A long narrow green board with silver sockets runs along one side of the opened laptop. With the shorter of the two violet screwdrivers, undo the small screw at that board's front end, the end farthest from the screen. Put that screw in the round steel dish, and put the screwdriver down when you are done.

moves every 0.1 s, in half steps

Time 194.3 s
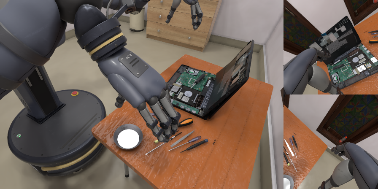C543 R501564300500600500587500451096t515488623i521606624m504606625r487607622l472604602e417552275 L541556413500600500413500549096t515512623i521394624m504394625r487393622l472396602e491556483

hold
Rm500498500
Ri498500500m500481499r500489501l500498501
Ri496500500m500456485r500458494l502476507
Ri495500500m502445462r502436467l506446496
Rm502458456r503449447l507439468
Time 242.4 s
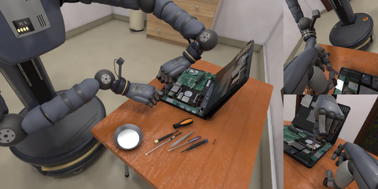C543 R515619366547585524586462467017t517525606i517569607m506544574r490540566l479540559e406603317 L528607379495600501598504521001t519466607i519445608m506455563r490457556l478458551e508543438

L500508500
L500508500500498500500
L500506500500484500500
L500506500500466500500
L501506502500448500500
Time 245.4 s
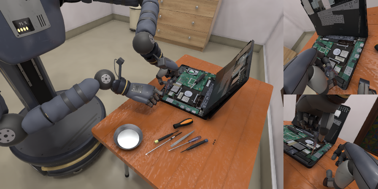C543 R515619366547585524586462467017t517525606i517569607m506544574r490540566l479540559e406603317 L530608380505600499410504456001t519466607i519445609m506455563r490457556l478458551e508542448

L497502500501424502500e504506432
L497502500501424502500e505476434
L499498498500424500500e502474436
L499498498500426500500
L500498500500438500500
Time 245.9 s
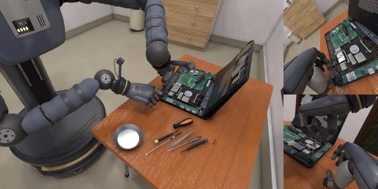C543 R515618366547585524586462467017t517525606i517569607m506544574r490540566l479540559e406603317 L529608380504600503462504408001t519466607i519445609m506455563r490457556l478458551e508541431

L500500500500454500500e497510477
L500498500500474500500t502478486i505521482
L500494500t501483490i504518486m500500499
L500490500t500487493i503514490m500500498r500499499l500499499
L500488500t500490495i502512492m500500499
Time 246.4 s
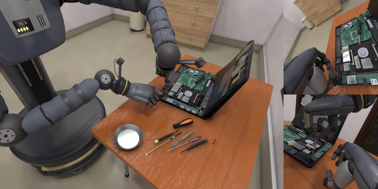C543 R514619366547585524586462467017t517525606i517569607m506544574r490540566l479540559e405603317 L529607380503600504483504402001t518466607i519445609m506455562r490457556l478458551e508542428

L500488500500500500500
L500488500i502512491e502486499
L498492501500518500500e504478507
L496498501500540500500t502489494i501513491m500500501r500501501l500501501
L500500503500566500500t503488494
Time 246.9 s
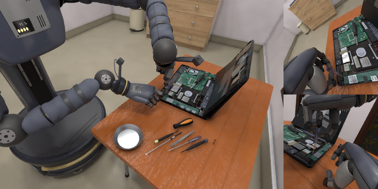C543 R514619366547585524586462467017t517525606i517569607m506544574r490540566l479540559e406603316 L529605380503600504469504405001t517466607i519445608m506455562r490456555l478458550e508539430

L503500500500590500500t502486493i503514490
L503500500500600500500t502484491i503516488e502468563
L503500500500602500500t503482490i504517487l501500500
L503500500500602500500t503480488i504519485
L503500500500602500500t503478486i504521483e487480591
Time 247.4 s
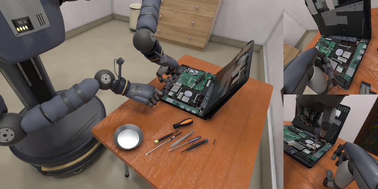C543 R514619366547585524586462467017t517525606i517569607m506544574r490540566l479540559e405602317 L530605380505600500406504467001t517466607i519445608m506455563r490457556l478458551e508532448

L502500499498604501500t503477486
L502498499498604501500e474484594
L502498499499600498500t504477486
L503500497498598501500
L503500497498582501500e482478541
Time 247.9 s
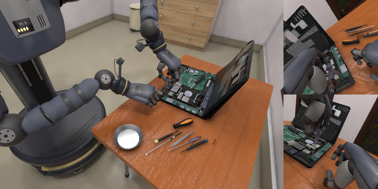C543 R514619366547585524586462467017t517525606i517569607m506544574r490540566l479540559e406603316 L530605380502600497420503560001t517466607i519445608m506455563r490457556l478458551e502528471

L503498497497562500500
L502498499498550501500
L502500499498546501500
L502498499500546500500
L503498500502544499500e502500496
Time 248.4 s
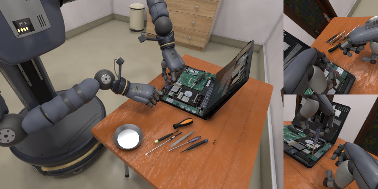C543 R515619366547585524586462467017t517525606i517569607m506544574r490540566l479540559e406603317 L530605379499600496460504591001t517466607i519445608m506455563r490457556l478458551e501520471

L503498497499540498500e501534507
L499502498498540501500
L497500500500542500500e501552507
Re501498502 L499500498500548500500e502558499
L499502498500566500500e506566482
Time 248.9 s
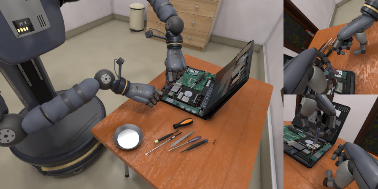C543 R514619366547585524586462467017t517525606i517569607m506544574r490540566l479540559e406603317 L530605379498600496499504600001t517466607i519445608m506455563r490457556l478458551e501532473

L497500497500582500500
L496500498500592500500
L496498498499600498500
L496500498500604500500e524506397
L497500500500602500500
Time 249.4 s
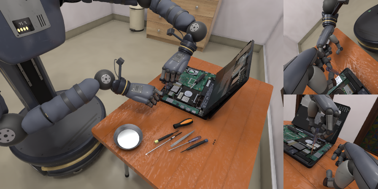C543 R514619366547585524586462467017t517525606i517569607m506544574r490540566l479540559e405603317 L529605379495600498576505564001t517466607i519445608m506455563r490457556l478458551e507542453

L499496498502584499500
L498498501502562499500
L500498503502534499500
L501500502502512499500
hold
